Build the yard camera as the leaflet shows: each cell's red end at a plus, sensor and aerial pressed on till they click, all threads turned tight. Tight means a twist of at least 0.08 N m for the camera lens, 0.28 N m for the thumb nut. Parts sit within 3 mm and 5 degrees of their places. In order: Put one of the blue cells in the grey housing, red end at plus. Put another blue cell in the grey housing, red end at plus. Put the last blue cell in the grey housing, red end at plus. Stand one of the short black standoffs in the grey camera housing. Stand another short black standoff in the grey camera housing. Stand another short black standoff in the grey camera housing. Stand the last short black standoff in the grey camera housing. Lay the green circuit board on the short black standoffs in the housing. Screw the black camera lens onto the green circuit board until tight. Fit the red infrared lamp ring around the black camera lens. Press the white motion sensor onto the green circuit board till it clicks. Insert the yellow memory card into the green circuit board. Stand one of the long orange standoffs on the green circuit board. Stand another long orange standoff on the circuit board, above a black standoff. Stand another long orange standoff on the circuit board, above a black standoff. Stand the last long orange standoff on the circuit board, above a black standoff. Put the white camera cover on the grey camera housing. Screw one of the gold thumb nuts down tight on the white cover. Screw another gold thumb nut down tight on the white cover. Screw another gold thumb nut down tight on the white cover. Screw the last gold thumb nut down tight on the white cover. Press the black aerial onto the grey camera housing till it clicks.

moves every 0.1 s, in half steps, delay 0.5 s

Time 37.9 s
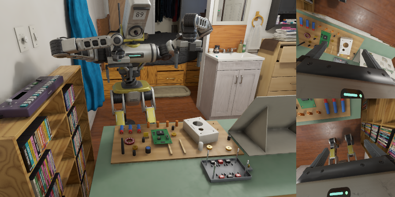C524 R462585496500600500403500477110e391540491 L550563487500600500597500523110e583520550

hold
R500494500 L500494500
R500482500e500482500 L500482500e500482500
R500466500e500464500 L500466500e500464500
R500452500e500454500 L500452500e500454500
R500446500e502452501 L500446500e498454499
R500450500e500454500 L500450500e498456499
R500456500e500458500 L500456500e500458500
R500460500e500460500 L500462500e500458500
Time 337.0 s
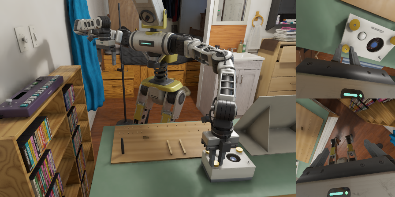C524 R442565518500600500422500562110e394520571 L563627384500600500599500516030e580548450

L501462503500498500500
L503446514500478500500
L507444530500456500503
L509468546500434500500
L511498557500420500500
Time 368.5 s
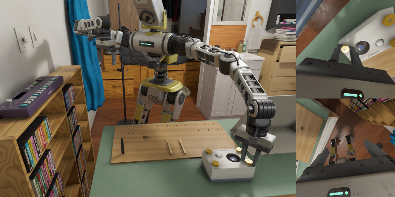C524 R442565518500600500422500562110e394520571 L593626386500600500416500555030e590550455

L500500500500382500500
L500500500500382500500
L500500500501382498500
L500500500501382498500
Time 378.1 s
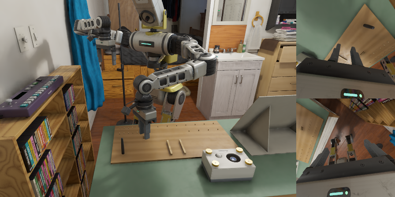C524 R442565518500600500422500562110e394520571 L491614413500600500439500579032e555550444

hold
L500500500
hold
hold
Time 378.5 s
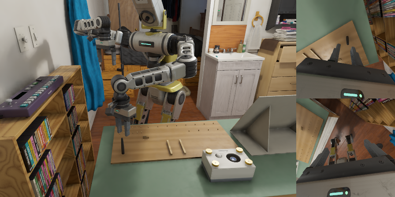C524 R442565518500600500422500562110e394520571 L474617417500600500416500554032e540552445

hold
L501514498
L503530495
L502546497
L501554498
L500558500
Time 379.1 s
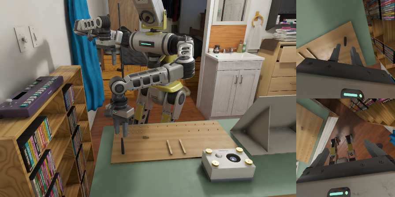C524 R442565518500600500422500562110e394520571 L473617417500600500415500553032e539552445

L500556500
L500548500
L500534500
L500518500
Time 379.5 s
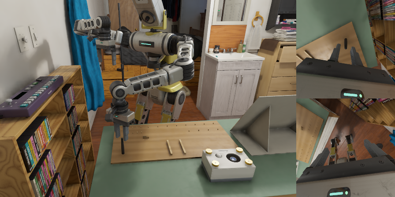C524 R442565518500600500422500562110e394520571 L473625417500600500415500553032e538556446

L500508500
hold
hold
L500500500500500500468
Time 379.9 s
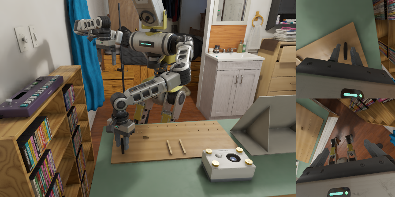C524 R442565518500600500422500562110e394520571 L473636417500600500415500553032e535561448

hold
hold
hold
hold
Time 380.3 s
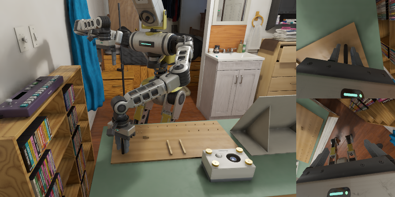C524 R442565518500600500422500562110e394520571 L473637417500600500415500553032e535562448

hold
Le499488497
Le496476495
Le492472495
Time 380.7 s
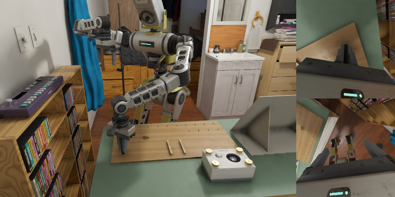C524 R442565518500600500422500562110e394520571 L473637417500600500415500553011e535562448

Le491470496
Le488468497
L500500500e487468499
Le484470499
Le483468501
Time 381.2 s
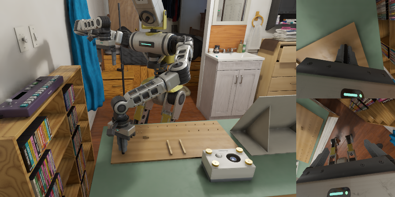C524 R442565518500600500422500562110e394520571 L473637417500600500415500553011e534558447

Le483476501
hold
hold
hold
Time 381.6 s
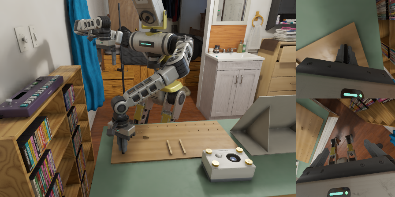C524 R442565518500600500422500562110e394520571 L473637417500600500415500553011e531551446

L500482500
L506464499500496500500
L535446494500482500500
L570442488500466500500
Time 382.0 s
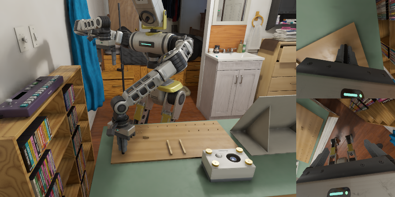C524 R442565518500600500422500562110e394520571 L473637417500600500415500553011e529548447

L600454481502452501500
L617472480503444499500e611476493
L625482480501440498500e616494501
L626484479500438500500e613502509
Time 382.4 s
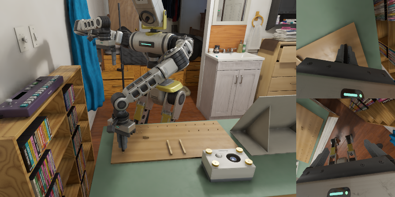C524 R442565518500600500422500562110e394520571 L476631416500600500412500548011e534543445

L627484477500438500500
L625484476500438500500
L626486479501438498500e596514531
L626486479501438498500e589512538
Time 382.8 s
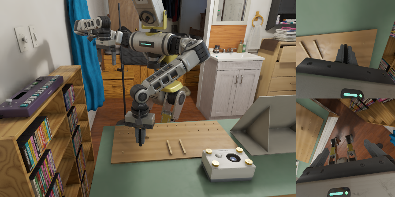C524 R442565518500600500422500562110e394520571 L496624413500600500401500517011e551537443

L628486478501438498500
L626486479500440500500
L627484477500440500500
L627486477501438498500
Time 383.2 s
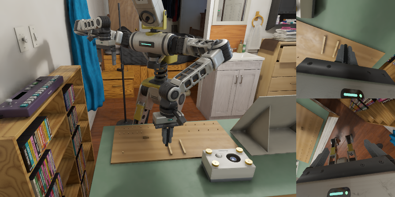C524 R442565518500600500422500562110e394520571 L527620408499600500406499465011e580538449

L625486476501438498500
L624484477500438500500
L626484479500438500500
L626488479499440497500
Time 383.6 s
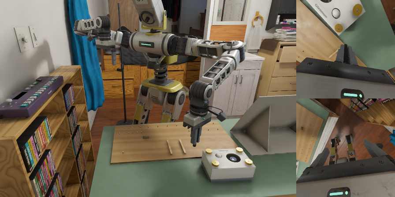C524 R442565518500600500422500562110e394520571 L554617403499600500432499427011e596540458

L616502479499444497500
L599518483500452500500
L560548488500472500500
L520572494
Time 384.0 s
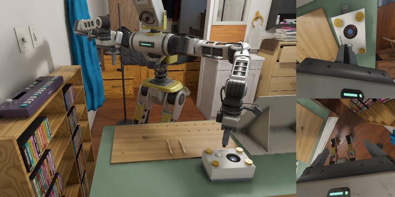C524 R442565518500600500422500562110e394520571 L582613398499600500472500404011e604542465

L501570498499500497500
L498550499
L500524500
L500508500
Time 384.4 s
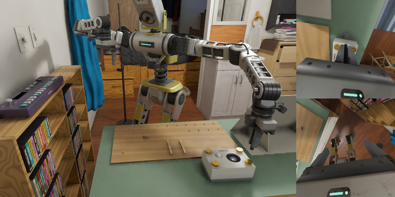C524 R442565518500600500422500562110e394520571 L602618395499600500506500400011e603543464

hold
hold
hold
hold
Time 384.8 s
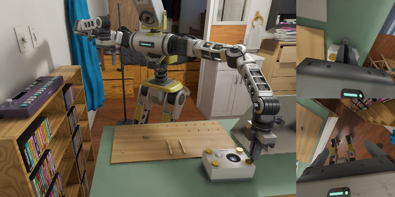C524 R442565518500600500422500562110e394520571 L602629395500600500506500400011e599545461

hold
L497510501
L497518501
L500522500
L500524500
L500524500
L500522500
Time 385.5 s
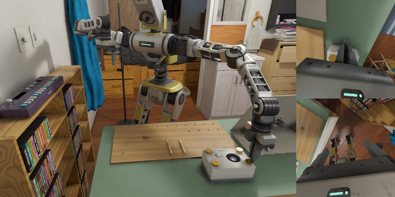C524 R442565518500600500422500562110e394520571 L602630395500600500506500400011e599545461

L500514500
L500506500
hold
L500500500
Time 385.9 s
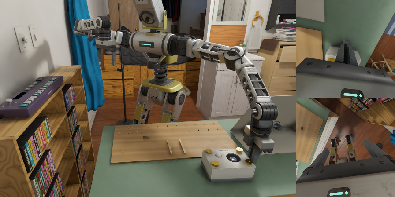C524 R442565518500600500422500562110e394520571 L602635395500600500506500400011e596547459

hold
L500506500
L500512500
L500516500
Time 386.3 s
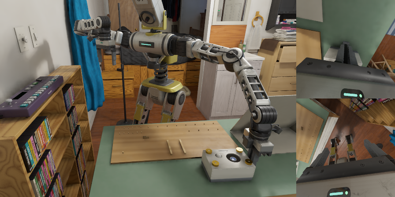C524 R442565518500600500422500562110e394520571 L602637395500600500506500400011e595548458

L500520500
L500520500
L500524500
hold
L500522500
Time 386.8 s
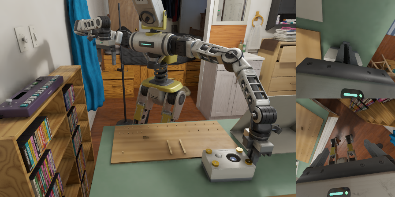C524 R442565519500600500422500562110e394520571 L602637395500600500506500400011e595548458

L500516500
L500510500
L500502500
L500498500
